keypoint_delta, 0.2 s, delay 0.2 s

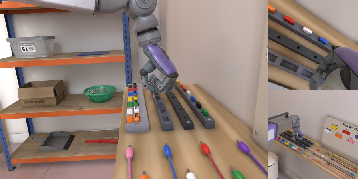R 42 171 538, -39 92 6, 90 39 -20, 0, tips 17 40 104, 20 53 102, 7 33 78, -8 29 70, -17 31 63. Base. Camera 212, -1 28 96, 100 5 0

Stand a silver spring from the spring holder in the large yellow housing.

R452502547493499482503502487t500503499i500498499m500500499r500500498l501500501 B500500500
